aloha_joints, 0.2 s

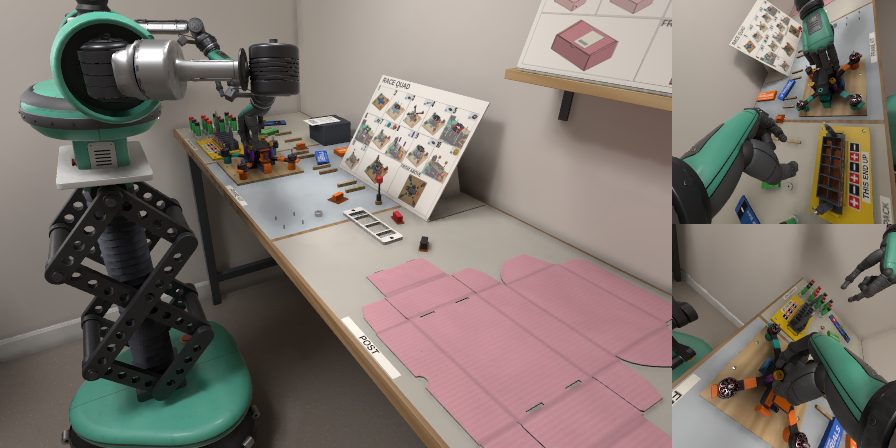R joints 94 28 -103 106 104 -44 -31, 363 76 90, 1 0 -100, -17 98 0, 20, tips 15 29 124, 24 64 125, 6 64 125, -9 40 66, -22 39 59. L joints 71 102 -67 118 117 -58 -40, 384 354 185, 1 0 -100, -64 77 -1, 21, tips 15 -22 125, 15 -72 125, 6 -44 75, -10 -40 66, -21 -39 60. Torso joints 292. Base. Camera 2 -1163 494, 40 79 -47, 89 -46 -1
[1.245, 1.777, -1.166, 2.061, 2.049, -1.013, -0.707, 0.22, 0.015, -0.022, 0.125, 0.015, -0.072, 0.125, 0.006, -0.044, 0.075, -0.010, -0.040, 0.066, -0.021, -0.039, 0.060, 1.648, 0.490, -1.796, 1.857, 1.820, -0.763, -0.535, 0.20, 0.015, 0.029, 0.124, 0.024, 0.064, 0.125, 0.006, 0.064, 0.125, -0.009, 0.040, 0.066, -0.022, 0.039, 0.059, 0.292, 0.000, 0.000, 0.000]

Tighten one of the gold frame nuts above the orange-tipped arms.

[1.245, 1.776, -1.166, 2.060, 2.049, -1.013, -0.706, 0.22, 0.016, -0.022, 0.125, 0.015, -0.072, 0.125, 0.005, -0.044, 0.075, -0.010, -0.040, 0.067, -0.021, -0.039, 0.060, 1.630, 0.486, -1.776, 1.836, 1.856, -0.798, -0.616, 0.20, 0.015, 0.030, 0.124, 0.024, 0.064, 0.125, 0.006, 0.063, 0.125, -0.010, 0.040, 0.066, -0.021, 0.039, 0.060, 0.292, 0.000, 0.000, 0.000]
